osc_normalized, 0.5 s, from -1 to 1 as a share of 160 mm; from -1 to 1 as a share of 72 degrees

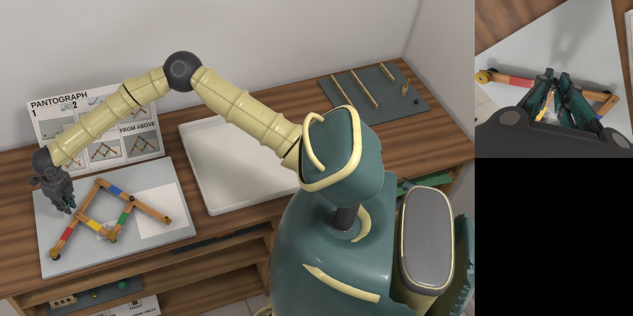R 900 -125 90, 1 0 -100, -17 -99 0, 14. Base. Camera 149 652 1497, 14 -61 -78, -97 -23 1

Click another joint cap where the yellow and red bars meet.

[-0.130, 0.001, -0.004, 0.003, 0.007, 0.000, 0.85, 0.000, 0.000, 0.000]
